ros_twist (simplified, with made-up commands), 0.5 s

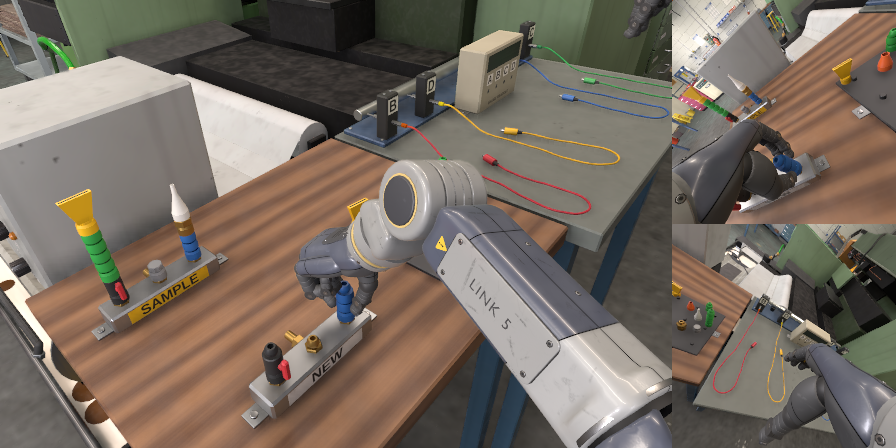R 493 -131 1161, 0 0 -100, 100 0 0, 96, tips 15 -12 123, 21 106 124, 4 106 125, -13 107 122, -28 104 102. L 531 424 946, 3 0 -100, -96 -29 -2, 17, tips 15 -28 124, 25 -59 126, 7 -60 126, -10 -42 56, -22 -42 51. Base. Camera 181 642 1369, 68 -42 -60, -56 -83 -5

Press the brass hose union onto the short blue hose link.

right_twist: {linear: {x: 0.000, y: 0.000, z: 0.000}, angular: {x: 0.00, y: 0.00, z: 0.00}}
right_gripper: {position: 0.096}
right_thumb: {thumb_x: 0.000, thumb_y: 0.000, thumb_z: 0.000}
right_index: {index_x: 0.000, index_y: 0.000, index_z: 0.000}
right_middle: {middle_x: 0.000, middle_y: 0.000, middle_z: 0.000}
right_ring: {ring_x: 0.000, ring_y: 0.000, ring_z: 0.000}
right_little: {little_x: 0.000, little_y: 0.000, little_z: 0.000}
left_twist: {linear: {x: 0.006, y: -0.023, z: 0.056}, angular: {x: 0.00, y: 0.00, z: 0.00}}
left_gripper: {position: 0.043}
left_thumb: {thumb_x: 0.000, thumb_y: 0.020, thumb_z: 0.000}
left_index: {index_x: -0.001, index_y: -0.032, index_z: 0.000}
left_middle: {middle_x: 0.000, middle_y: -0.030, middle_z: 0.000}
left_ring: {ring_x: 0.000, ring_y: 0.003, ring_z: 0.013}
left_little: {little_x: -0.001, little_y: 0.002, little_z: 0.006}
cmd_vel: {linear: {x: 0.000, y: 0.000}, angular: {z: 0.000}}
